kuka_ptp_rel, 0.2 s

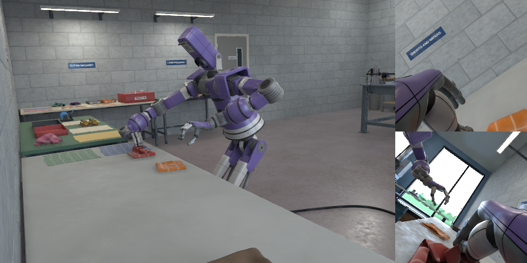R joints 88 33 -87 46 -6 77 64, 544 -87 858, -3 76 -64, -2 64 77, 0, tips 10 50 120, 21 50 124, 3 58 126, -12 48 122. L joints 13 91 -29 143 -38 -59 113, 437 279 933, 64 0 -76, -76 0 -64, 41, tips 15 -19 125, 21 -75 126, 4 -75 125, -13 -75 122. Torso joints 410. Base. Camera 1115 1665 1257, -47 -86 -18, -87 48 -5

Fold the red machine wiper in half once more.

R: PTP_REL {A1 -1.71, A2 -3.26, A3 1.10, A4 -8.70, A5 1.27, A6 6.60, A7 -2.13}
L: PTP_REL {A1 -0.01, A2 0.04, A3 -0.02, A4 0.00, A5 -0.03, A6 -0.01, A7 0.06}
L: GRIP(41.2)
